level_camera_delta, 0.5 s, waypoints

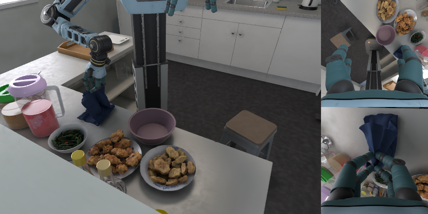R -309 509 830, -34 94 8, 85 34 -39, 0, tips 18 -8 131, 19 7 132, -19 6 132, -19 -9 132. L 87 143 673, 0 100 0, -96 0 -27, 112, tips 19 66 131, 19 -66 131, -19 -66 131, -19 66 131. Camera 678, 0 60 80, 100 1 0

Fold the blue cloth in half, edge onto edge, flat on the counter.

R549518486500506500501t500529482i500460469m500460468r500540469 L500500500500500500500
